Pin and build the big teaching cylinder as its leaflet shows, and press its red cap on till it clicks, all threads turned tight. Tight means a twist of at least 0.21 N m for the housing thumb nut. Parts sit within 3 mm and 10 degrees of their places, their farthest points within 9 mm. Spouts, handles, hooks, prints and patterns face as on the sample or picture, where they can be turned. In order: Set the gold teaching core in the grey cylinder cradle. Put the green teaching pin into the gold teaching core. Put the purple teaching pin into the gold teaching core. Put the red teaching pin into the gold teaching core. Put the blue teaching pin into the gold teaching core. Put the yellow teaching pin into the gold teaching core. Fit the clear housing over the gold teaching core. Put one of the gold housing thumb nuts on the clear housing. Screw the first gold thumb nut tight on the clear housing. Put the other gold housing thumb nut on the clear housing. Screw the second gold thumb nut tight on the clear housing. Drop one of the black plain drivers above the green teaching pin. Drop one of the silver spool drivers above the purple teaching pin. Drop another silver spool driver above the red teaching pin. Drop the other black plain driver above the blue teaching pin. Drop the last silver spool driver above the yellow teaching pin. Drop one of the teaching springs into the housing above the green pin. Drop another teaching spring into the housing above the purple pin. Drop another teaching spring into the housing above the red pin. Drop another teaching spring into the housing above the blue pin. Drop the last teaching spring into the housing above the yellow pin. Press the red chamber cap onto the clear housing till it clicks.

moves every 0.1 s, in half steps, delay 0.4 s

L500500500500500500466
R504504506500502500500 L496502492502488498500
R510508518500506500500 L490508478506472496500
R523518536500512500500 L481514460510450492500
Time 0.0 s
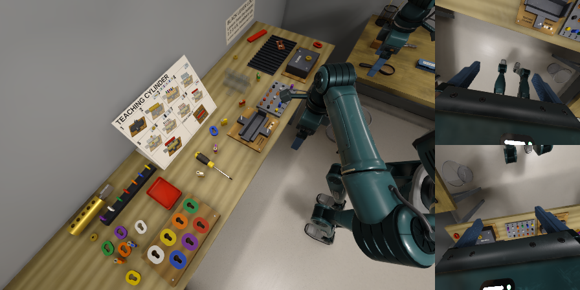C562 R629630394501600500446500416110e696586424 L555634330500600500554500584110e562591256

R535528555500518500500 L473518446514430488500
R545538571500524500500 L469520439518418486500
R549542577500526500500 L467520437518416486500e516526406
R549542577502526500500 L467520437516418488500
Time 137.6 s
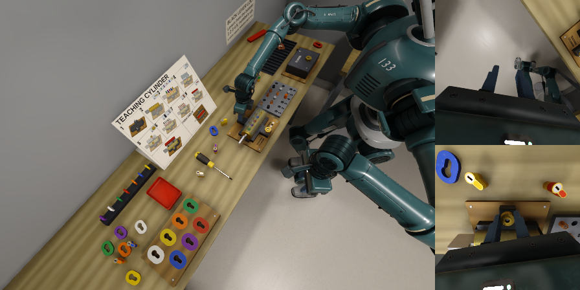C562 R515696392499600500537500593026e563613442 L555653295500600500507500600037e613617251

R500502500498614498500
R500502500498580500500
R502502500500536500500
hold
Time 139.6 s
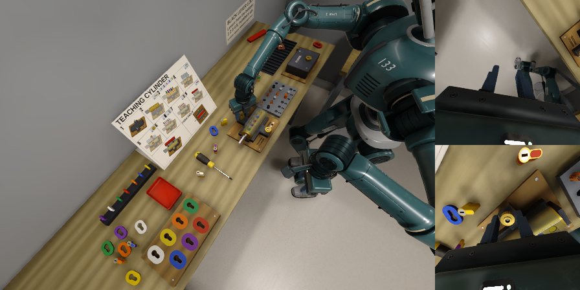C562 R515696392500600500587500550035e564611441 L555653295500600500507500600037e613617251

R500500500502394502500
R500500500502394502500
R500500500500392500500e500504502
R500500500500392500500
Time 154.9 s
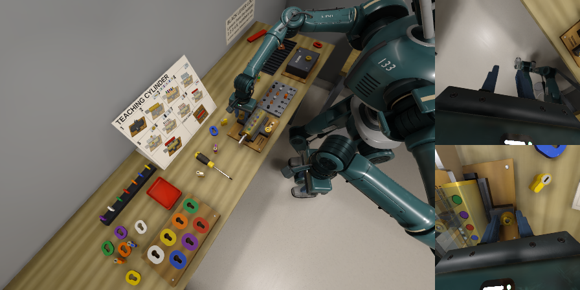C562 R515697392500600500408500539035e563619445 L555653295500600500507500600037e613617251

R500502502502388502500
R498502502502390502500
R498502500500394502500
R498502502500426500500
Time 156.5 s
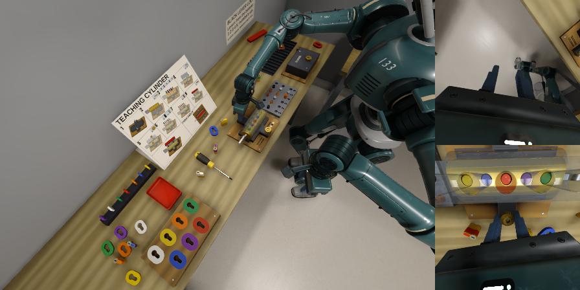C562 R515697392500600500453500412026e563621446 L555653295500600500507500600037e613617251

R500502500498608500500
R500502500498606500500
R500502500500604500500
R500502500500606498500
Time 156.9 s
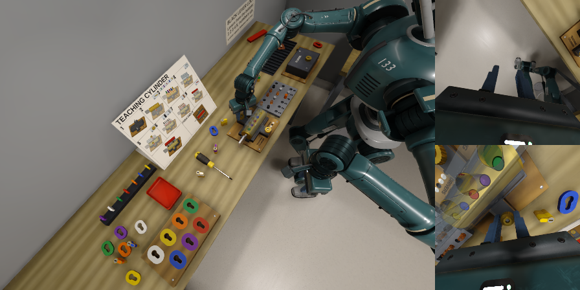C562 R515697392500600500406500467026e563620445 L555653295499600500507500600037e613617251

R500502500500604498500
R500502500498604498500e500488494
R500502500498604500500
R500504500498606500500
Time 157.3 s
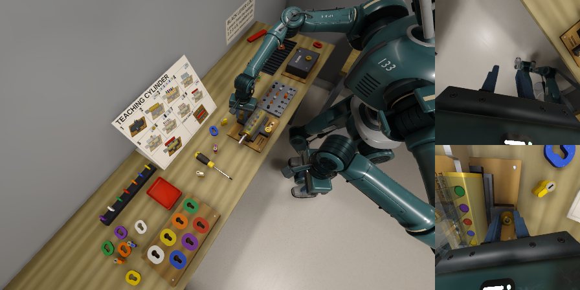C562 R515697392500600500409500542026e563618445 L555653295499600500507500600037e613617251

R500504500498606498500
R500504500498606498500
R500504500498604498500
R500504500498584500500
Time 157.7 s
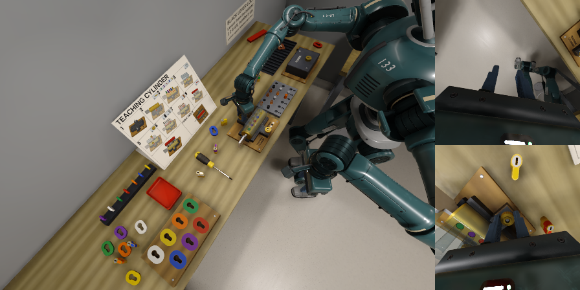C562 R515697392499600500463500593026e563616444 L555653295500600500507500600037e613617251

R500504500498562500500
R500504500498548500500
R500504500500544500500
R500504500500530500500
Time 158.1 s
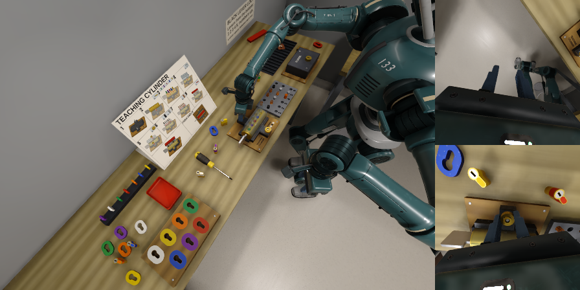C562 R515697392500600500536500593026e563615443 L555653295499600500507500600037e613617252

R500504500500514500500
hold
hold
R500500500500500500500
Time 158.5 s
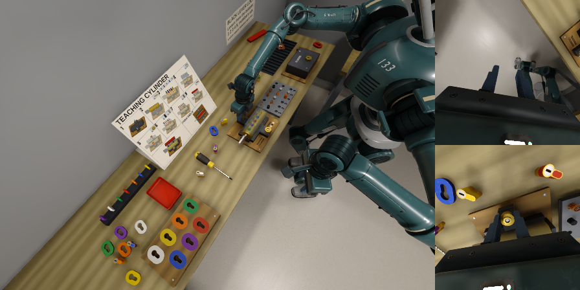C562 R515697392500600500569500573026e563614442 L555653295500600500507500600037e613617252

hold
hold
hold
R500500500500500500510
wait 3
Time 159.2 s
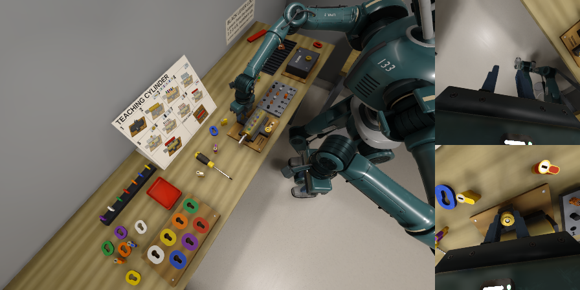C562 R515697392500600501572500569026e563613442 L555653295500600500507500600037e613617252

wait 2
R500486500498502500500 L498502490500484500500
R502466500 L496504476500468500500
R502432500 L493506462500450500500
R508410502500500500485 L491506456500440500500
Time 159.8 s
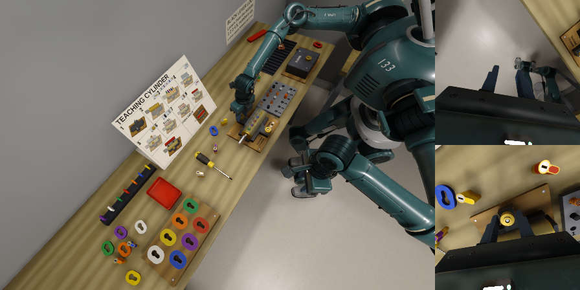C562 R515697392500600501573500569036e563613442 L555653295500600500507500600037e613617252

R530410515500502500500 L493506462500446500500
R557424531 L495504470500458500500
R579456543500504498500 L498502486500476500500
R593484550500506498500
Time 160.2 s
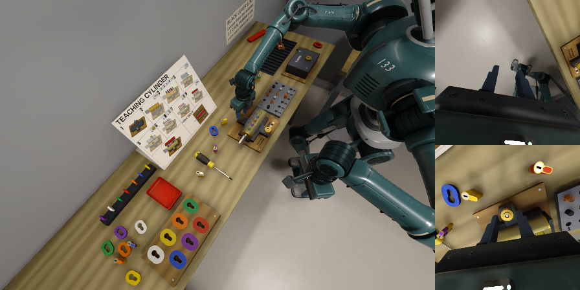C562 R515689392499600500573501568036e564609444 L554654291500600500486500599037e614618251

R599502552500506498500
R599510552500506498500 L500500500
R585532542
R565558533500502498500e511502528
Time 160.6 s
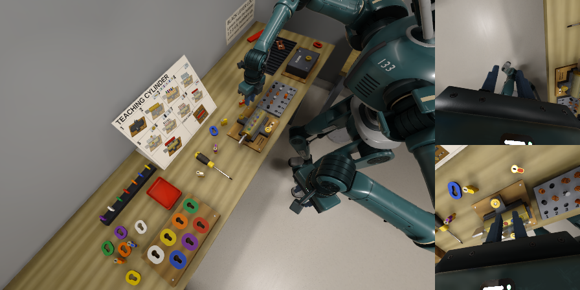C562 R526674397499600499574501567021e569596455 L553655285500600500457500590037e617618251

R538578519500502498500
R514582508
R504572502
R500548500
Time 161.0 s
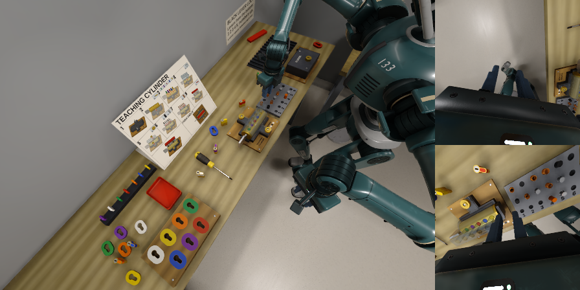C562 R545676407499600499577501564021e575590469 L553655285500600500456500590037e617619251

R500524500
R500508500
hold
hold
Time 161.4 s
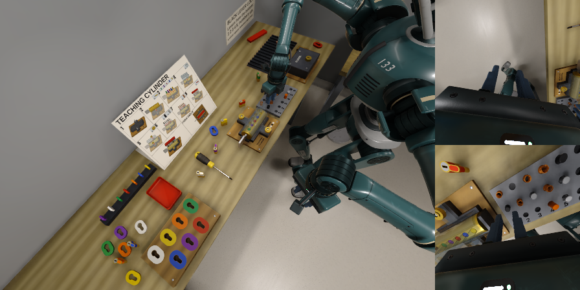C562 R551692410500600499577500563021e573596469 L552655285500600500456500590037e617619251

R500514500502500500500
R500526500504498500500
R500530500
R498524500e494522502
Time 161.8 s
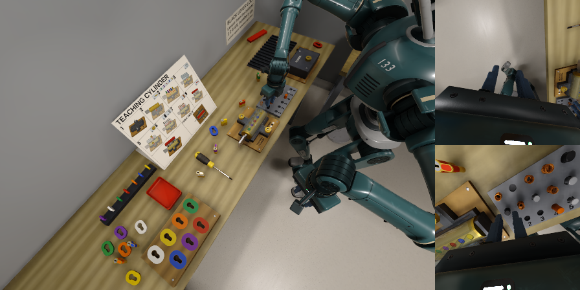C562 R551695410500600499577500563021e572598468 L553655285500600500456500590037e617618251

R498516500e496524508
R500508500e498520510
R500504500e500510508
hold
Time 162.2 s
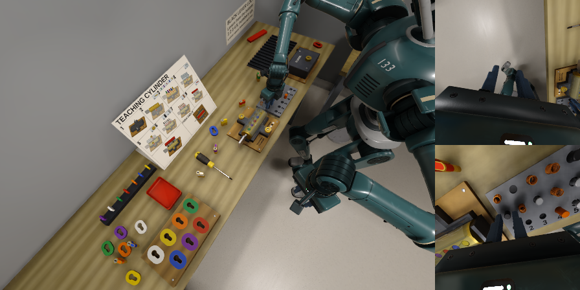C562 R551700410500600501577499564021e570600466 L553655285500600500456500590037e617618251

hold
R500498500500500500479
hold
hold
